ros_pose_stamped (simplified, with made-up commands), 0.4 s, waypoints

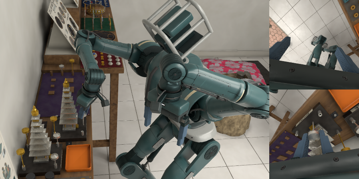R 431 -60 114, 19 -21 -96, 75 66 0, 26. L 323 382 337, 2 3 -100, 37 -93 -2, 110. Base. Camera 728 939 923, -40 -74 -55, -90 44 6
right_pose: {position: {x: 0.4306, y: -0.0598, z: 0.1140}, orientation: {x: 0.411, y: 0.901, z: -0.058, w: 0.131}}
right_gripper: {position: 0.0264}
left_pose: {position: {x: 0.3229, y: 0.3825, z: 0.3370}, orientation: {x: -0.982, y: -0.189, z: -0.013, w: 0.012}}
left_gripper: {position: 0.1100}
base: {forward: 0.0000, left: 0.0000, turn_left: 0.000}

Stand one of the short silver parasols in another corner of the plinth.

right_pose: {position: {x: 0.4467, y: -0.0353, z: 0.1093}, orientation: {x: 0.409, y: 0.901, z: -0.055, w: 0.133}}
right_gripper: {position: 0.0000}
left_pose: {position: {x: 0.3229, y: 0.3824, z: 0.3371}, orientation: {x: -0.982, y: -0.189, z: -0.013, w: 0.011}}
base: {forward: -0.0001, left: 0.0000, turn_left: 0.000}
